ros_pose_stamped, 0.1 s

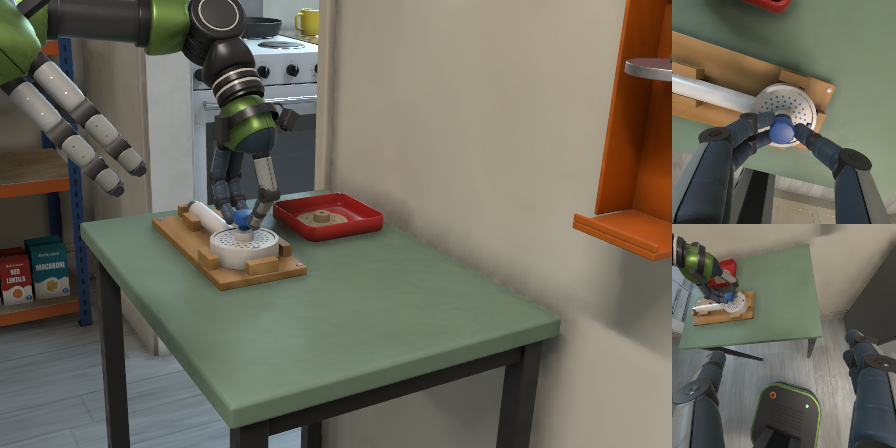R 404 -55 1091, 57 29 -77, 31 -94 -13, 126, tips 0 -75 146, 12 74 147, -12 74 147. L 573 215 922, 0 2 -100, 48 -88 -2, 18, tips 0 18 144, 12 -17 146, -12 -18 146. Base. Camera 440 -747 1256, 24 91 -33, 97 -24 3
right_pose: {position: {x: 0.4044, y: -0.0555, z: 1.0914}, orientation: {x: -0.931, y: -0.127, z: -0.323, w: 0.112}}
right_gripper: {position: 0.1261}
right_thumb: {thumb_x: 0.0000, thumb_y: -0.0749, thumb_z: 0.1456}
right_index: {index_x: 0.0115, index_y: 0.0736, index_z: 0.1467}
right_middle: {middle_x: -0.0115, middle_y: 0.0736, middle_z: 0.1467}
left_pose: {position: {x: 0.5731, y: 0.2152, z: 0.9224}, orientation: {x: -0.969, y: -0.245, z: 0.000, w: 0.009}}
left_gripper: {position: 0.0179}
left_thumb: {thumb_x: 0.0000, thumb_y: 0.0175, thumb_z: 0.1445}
left_index: {index_x: 0.0115, index_y: -0.0172, index_z: 0.1461}
left_middle: {middle_x: -0.0115, middle_y: -0.0177, middle_z: 0.1457}
base: {forward: 0.0000, left: 0.0000, turn_left: 0.000}

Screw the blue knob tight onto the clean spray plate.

right_pose: {position: {x: 0.4043, y: -0.0552, z: 1.0914}, orientation: {x: -0.931, y: -0.127, z: -0.324, w: 0.111}}
left_pose: {position: {x: 0.5723, y: 0.2149, z: 0.9229}, orientation: {x: -0.997, y: 0.075, z: -0.002, w: 0.004}}
left_gripper: {position: 0.0034}
left_thumb: {thumb_x: 0.0000, thumb_y: 0.0032, thumb_z: 0.1389}
left_index: {index_x: 0.0115, index_y: -0.0057, index_z: 0.1423}
left_middle: {middle_x: -0.0115, middle_y: -0.0065, middle_z: 0.1420}
base: {forward: 0.0000, left: 0.0001, turn_left: 0.000}
